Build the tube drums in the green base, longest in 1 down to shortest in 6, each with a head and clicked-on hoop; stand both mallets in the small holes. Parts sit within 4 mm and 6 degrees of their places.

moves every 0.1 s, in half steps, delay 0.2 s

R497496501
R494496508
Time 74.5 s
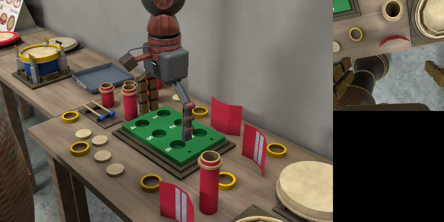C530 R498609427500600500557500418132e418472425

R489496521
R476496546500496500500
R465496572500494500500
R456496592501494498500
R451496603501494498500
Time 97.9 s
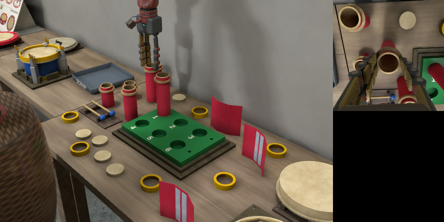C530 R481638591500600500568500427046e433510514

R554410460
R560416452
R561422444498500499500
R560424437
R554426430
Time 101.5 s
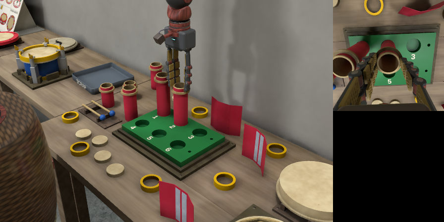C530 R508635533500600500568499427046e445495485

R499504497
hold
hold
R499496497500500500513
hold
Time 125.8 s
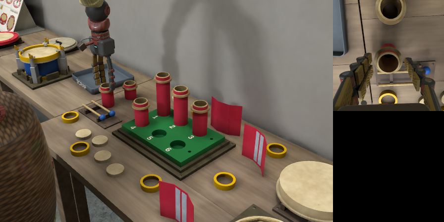C530 R437657584500600500568500426065e413507519

hold
hold
hold
hold
hold
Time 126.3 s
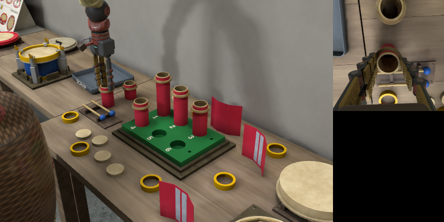C530 R437657584500600500568500426046e413508519

R500482496502500501495
R503464493
R512436481
R521418466
R535410450
R546416435
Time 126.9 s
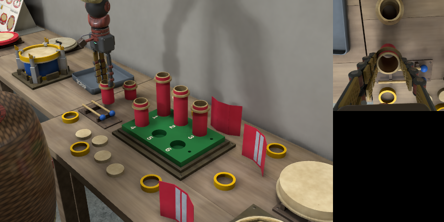C530 R439650582500600501568500426046e413500513

R555428424
R559436419
R561444415496500498500
R562446413
R562450411
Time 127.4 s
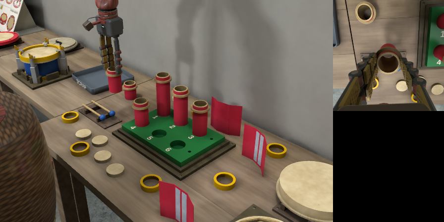C530 R452631565500600501568501426046e416486497

R565454410
R568460409
R568468408
R569478406
R567494405
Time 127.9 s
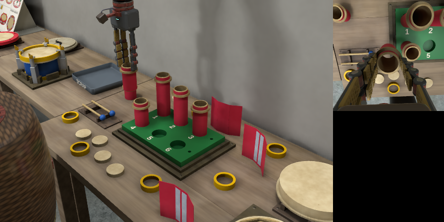C530 R468620544500600501568500426046e421478482

R566514409
R561538415
R551566428
R538588447e565548515
R523594466e561554524
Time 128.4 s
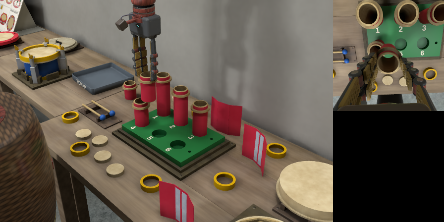C530 R485624522500600500568500426046e430480475

R512586481e552554527
R504564491e536546522
R501540494e523532517
R498516495e514518508
Re510512507
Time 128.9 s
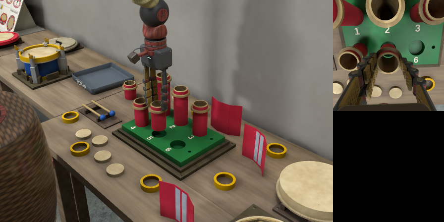C530 R490644516500600500568500426046e440489479

hold
hold
hold
hold
R499498497
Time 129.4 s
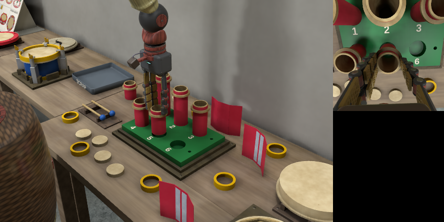C530 R490645516501600500568499426046e440490480

R499502497
R499506497
R499508497
R501508498
R499508497
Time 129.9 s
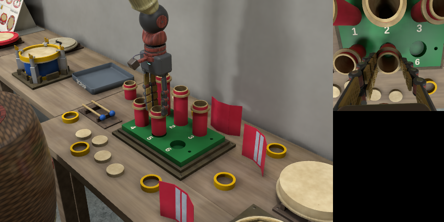C530 R490647516500600500568499426046e441491480

R499508497
R499510497
R499510497
R501508498
R501508498
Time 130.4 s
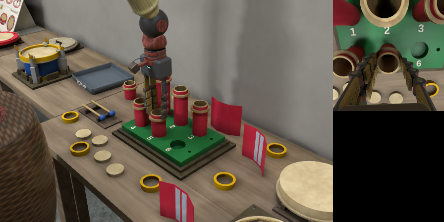C530 R490649516501600500568499426046e442493481

R499508497
R497508497
hold
hold
R500498496500500500514
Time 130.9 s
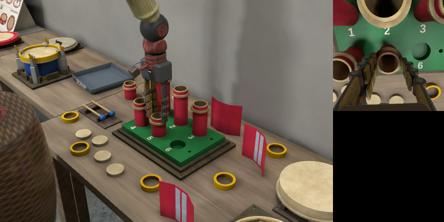C530 R490653516500600500568499426046e443495482

hold
hold
hold
hold
hold
hold
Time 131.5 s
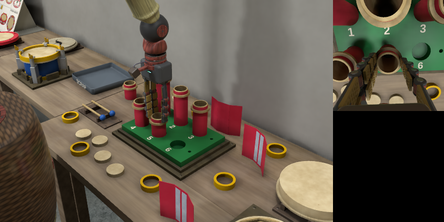C530 R490653516500600500568499426052e443495482

hold
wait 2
R500482500
R497466501500500500505
R490440513
R475430526
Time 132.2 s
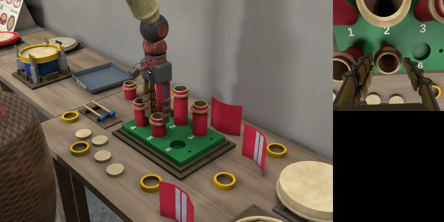C530 R490651516501600500568499426060e442493481

R461440555
R447466577
R444490594
R446502599
R449508598
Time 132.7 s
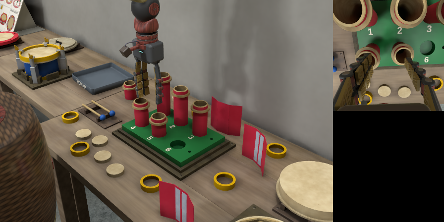C530 R481639529501600499568499426065e432487486

R453506599
R457504599
R458504602
R464506604504500502500
R467508606
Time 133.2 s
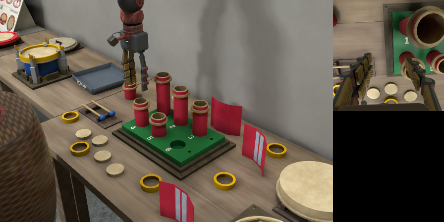C530 R469641555501600499568498426065e427493500

R474508606
R474510606
R477518603
R479528600
R486540583
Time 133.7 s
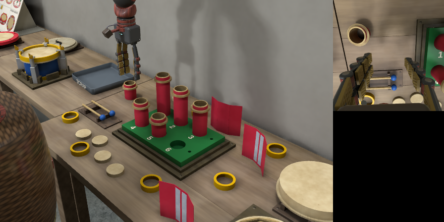C530 R461644582500600499568499426065e424505515

R490544563
R496540533
R499528513
R500512500
hold
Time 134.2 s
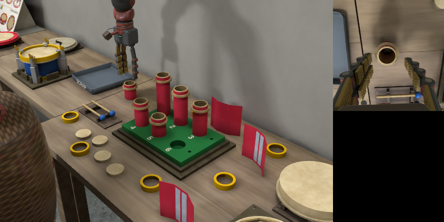C530 R458655599500600499568499426065e423518525

hold
hold
hold
hold
R500502496
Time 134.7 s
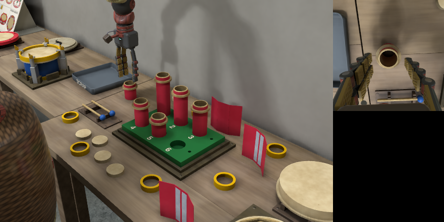C530 R458656599500600500568500426065e423519525

R500510496
R500520496
R499524497
R499522497
R499512497500500500477
R499504497
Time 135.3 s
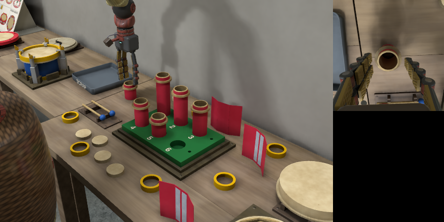C530 R458661599500600500568500426065e424523526

hold
hold
R500496496
hold
hold
